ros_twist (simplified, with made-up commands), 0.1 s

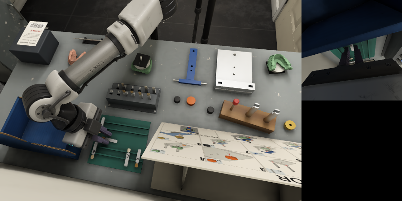R 861 -294 30, 11 35 -93, -96 29 0, 15. Base. Camera 1018 -112 609, -42 -7 -90, 2 100 -9

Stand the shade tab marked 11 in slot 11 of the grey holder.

twist: {linear: {x: -0.008, y: 0.002, z: -0.025}, angular: {x: 0.09, y: 0.00, z: 0.09}}
gripper: {position: 0.015}
cmd_vel: {linear: {x: 0.000, y: 0.000}, angular: {z: 0.00}}
